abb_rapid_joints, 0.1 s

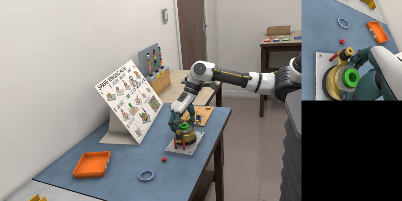R joints 12 29 96 55 -80 -44, 466 -310 74, 0 0 -100, 66 75 0, 53, tips 14 13 124, 25 81 126, 6 81 126, -10 43 56, -22 42 50. Torso joints 440. Base. Camera 249 581 567, 33 -87 -37, -94 -31 -13
MoveAbsJ [11.8,28.7,95.6,55.2,-79.9,-44.4], vmax, fine, tool0;
g_MoveTo 52.9;
Set_thumb [14.4,12.8,124.5];
Set_index [24.6,80.5,125.5];
Set_middle [6.2,80.9,125.6];
Set_ring [-9.9,43.2,56.0];
Set_little [-22.0,41.8,50.5];
Set_torso [439.9];
Set_base [0.0,0.0,0.0];

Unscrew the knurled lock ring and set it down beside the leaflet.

MoveAbsJ [11.9,29.0,95.4,55.8,-80.1,-44.9], vmax, fine, tool0;
g_MoveTo 56.9;
Set_thumb [14.4,9.8,124.5];
Set_index [24.6,83.5,125.6];
Set_middle [6.2,83.8,125.6];
Set_ring [-10.1,43.0,55.9];
Set_little [-21.4,41.1,50.9];
Set_base [0.0,-0.2,0.0];
